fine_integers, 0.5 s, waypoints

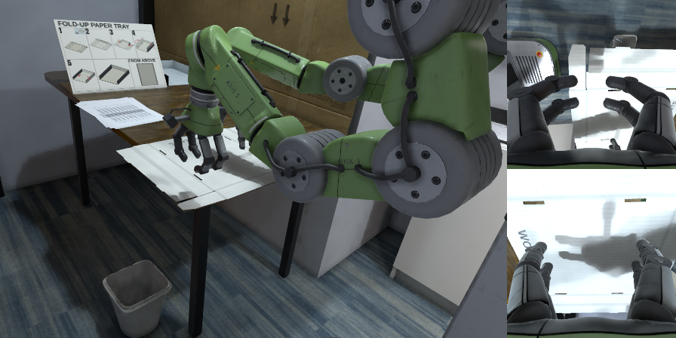R 625 -47 814, 0 -1 -100, -100 0 0, 126, tips 18 -74 147, 18 74 146, -18 75 147, -18 -74 146. L 476 177 834, 9 0 -100, 100 0 9, 36, tips 18 26 131, 18 -26 131, -18 -26 131, -18 26 131. Base. Camera -84 591 1182, 61 -65 -44, -68 -72 12
62493,-4682,81430,22191,-22199,86,12610,1830,-7411,14661,1842,7404,14649,-1842,7453,14677,-1842,-7410,14639,47607,17734,83442,21730,21715,962,3627,1849,2593,13063,1842,-2634,13081,-1842,-2611,13059,-1842,2606,13080,0,0,0

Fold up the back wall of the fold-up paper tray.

62765,-4783,81230,22187,-22198,42,12610,1851,-7317,14674,1842,7371,14664,-1842,7446,14649,-1842,-7343,14630,47832,17615,83341,21753,21734,950,3626,1850,2586,13064,1842,-2631,13116,-1842,-2542,13048,-1842,2669,13058,-203,110,-4
